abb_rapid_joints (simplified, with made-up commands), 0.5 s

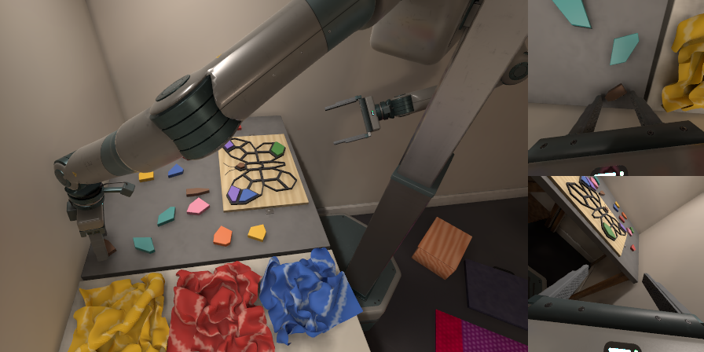R joints -46 23 -25 116 118 -1 12, 233 -85 57, 74 54 -41, 65 -39 66, 128. L joints 23 66 -51 57 76 -51 50, 446 763 14, 7 13 -99, -88 48 0, 66. Torso joints 927. Base. Camera -126 853 691, 42 -59 -69, -78 -62 5
T_ROB_R: MoveAbsJ [-46.0,23.1,-25.0,115.5,117.6,-1.5,12.5], v10, fine, tool0;
T_ROB_R: g_MoveTo 128.0;
T_ROB_L: MoveAbsJ [23.2,66.2,-51.3,57.4,75.8,-51.3,50.5], v10, fine, tool0;
T_ROB_L: g_MoveTo 66.1;
Set_torso [927.1];
Set_base [0.0,0.0,0.0];

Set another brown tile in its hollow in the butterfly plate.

T_ROB_L: MoveAbsJ [23.3,65.0,-51.1,55.5,75.9,-51.0,49.8], v20, fine, tool0;
T_ROB_L: g_MoveTo 65.6;
Set_base [-0.1,-0.1,0.0];
